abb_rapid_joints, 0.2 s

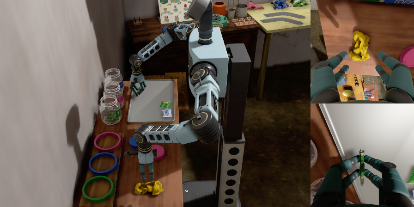R joints 49 67 -78 91 -107 64 40, 430 -376 41, 0 1 -100, -97 23 0, 2, tips 19 -9 129, 19 9 129, -19 9 129, -19 -10 129. L joints 56 91 -85 121 -106 65 -52, 334 382 116, 0 0 -100, 6 -100 0, 66, tips 19 41 131, 19 -41 131, -19 -41 131, -19 41 131. Torso joints 877. Base. Camera 204 1459 1272, 6 -81 -59, -100 -3 -6
T_ROB_R: MoveAbsJ [48.9,66.7,-78.3,91.4,-107.0,63.8,40.2], vmax, fine, tool0;
T_ROB_R: g_MoveTo 1.9;
T_ROB_R: Set_thumb [18.6,-9.2,129.5];
T_ROB_R: Set_index [18.6,8.9,129.0];
T_ROB_R: Set_middle [-18.6,8.6,129.0];
T_ROB_R: Set_ring [-18.6,-9.8,129.2];
T_ROB_L: MoveAbsJ [55.9,90.9,-85.5,121.2,-106.2,64.8,-52.3], vmax, fine, tool0;
T_ROB_L: g_MoveTo 66.1;
T_ROB_L: Set_thumb [18.7,41.2,131.2];
T_ROB_L: Set_index [18.6,-41.2,131.3];
T_ROB_L: Set_middle [-18.6,-41.1,131.4];
T_ROB_L: Set_ring [-18.6,41.1,131.4];
Set_torso [876.9];
Set_base [0.0,0.0,0.0];

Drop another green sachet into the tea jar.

T_ROB_R: MoveAbsJ [52.4,67.1,-75.3,94.8,-103.1,68.5,40.9], vmax, fine, tool0;
T_ROB_R: g_MoveTo 0.0;
T_ROB_R: Set_thumb [18.6,-5.4,128.2];
T_ROB_R: Set_index [18.6,2.4,126.4];
T_ROB_R: Set_middle [-18.6,2.4,126.5];
T_ROB_R: Set_ring [-18.6,-3.6,126.4];
T_ROB_L: MoveAbsJ [55.9,90.8,-85.5,121.1,-106.2,64.8,-52.4], vmax, fine, tool0;
T_ROB_L: g_MoveTo 66.8;
T_ROB_L: Set_thumb [18.7,41.1,131.3];
T_ROB_L: Set_index [18.6,-41.3,131.3];
T_ROB_L: Set_middle [-18.6,-41.7,131.5];
T_ROB_L: Set_ring [-18.6,41.2,131.3];
Set_base [0.1,0.0,0.0];
